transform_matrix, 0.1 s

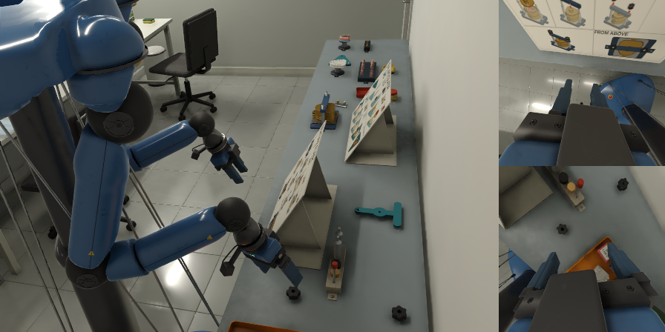R 344 -224 1018, 42 -1 -91, 51 -83 24, 94. L 344 222 1017, 42 1 -91, -50 -83 -24, 38. Base. Camera 163 -975 1823, 15 83 -54, 97 -23 -9
right matrix: 0.752 0.507 0.422 0.344 0.562 -0.827 -0.007 -0.224 0.345 0.242 -0.907 1.018; gripper: 0.094
left matrix: 0.753 -0.503 0.425 0.344 -0.558 -0.829 0.007 0.222 0.349 -0.243 -0.905 1.017; gripper: 0.038
base: 0.000 0.000 0.000

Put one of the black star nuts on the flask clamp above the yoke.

right matrix: 0.752 0.507 0.422 0.344 0.562 -0.827 -0.008 -0.224 0.345 0.243 -0.907 1.018
left matrix: 0.753 -0.503 0.425 0.343 -0.558 -0.830 0.006 0.223 0.349 -0.242 -0.905 1.017
base: -0.003 -0.031 0.028
